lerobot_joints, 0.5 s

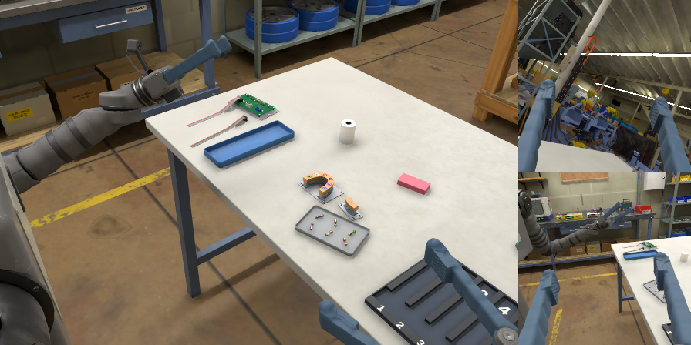R joints 11 40 20 114 -86 109 -88, 393 -250 342, 4 100 -7, 99 -4 9, 124. L joints -9 35 16 117 -31 26 -91, 533 363 348, 77 -39 51, -58 -75 31, 124. Camera 120 -442 720, 43 67 -61, 85 -53 0
{"right_j1.pos": 10.8, "right_j2.pos": 40.0, "right_j3.pos": 20.3, "right_j4.pos": 114.4, "right_j5.pos": -85.5, "right_j6.pos": 108.6, "right_j7.pos": -88.0, "right_grip.pos": 100, "left_j1.pos": -9.1, "left_j2.pos": 34.9, "left_j3.pos": 16.4, "left_j4.pos": 117.3, "left_j5.pos": -30.7, "left_j6.pos": 25.6, "left_j7.pos": -91.4, "left_grip.pos": 100}

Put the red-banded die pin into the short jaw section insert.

{"right_j1.pos": 10.7, "right_j2.pos": 39.9, "right_j3.pos": 20.4, "right_j4.pos": 114.5, "right_j5.pos": -85.5, "right_j6.pos": 108.6, "right_j7.pos": -87.9, "right_grip.pos": 100, "left_j1.pos": 15.1, "left_j2.pos": 37.5, "left_j3.pos": -13.3, "left_j4.pos": 114.2, "left_j5.pos": -1.9, "left_j6.pos": -15.9, "left_j7.pos": -76.3, "left_grip.pos": 100}
